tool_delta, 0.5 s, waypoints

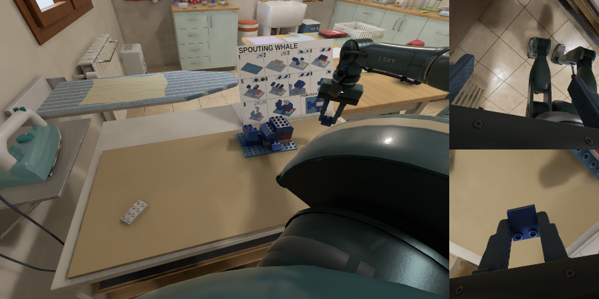R 344 377 563, -1 100 1, -90 -1 44, 30. L -391 182 -91, 0 100 0, 71 0 71, 110. Base. Head -45 43. Camera 1308, 0 68 74, 100 0 0

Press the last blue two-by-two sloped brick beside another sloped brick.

R542588474500500471489 L500500500 B500500500
